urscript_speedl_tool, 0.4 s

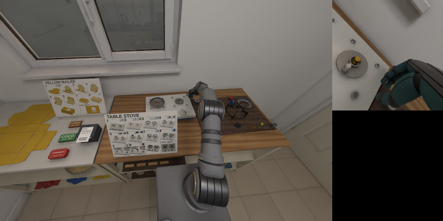R 204 626 687, 0 100 0, -10 0 100, 18, tips 12 24 105, 20 55 105, 6 54 106. Base. Head -6 49. Camera 754, 0 75 66, 100 0 0

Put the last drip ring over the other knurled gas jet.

speedl(in_tool([0.000, 0.000, 0.000, 0.00, 0.00, 0.00]), a=5)
rq_move(196)
set_thumb([0.000, 0.000, 0.000])
set_index([0.000, 0.000, 0.000])
set_middle([0.000, 0.000, 0.000])
set_base([-0.035, -0.303, 0.004])
set_head([0.00, 0.00])
